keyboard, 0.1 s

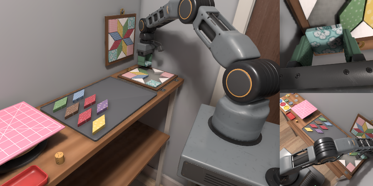R 54 356 1027, 1 100 -1, -57 -1 -82, 56. Camera 409, 4 47 88, 100 -7 0

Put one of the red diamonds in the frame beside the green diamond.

> f1
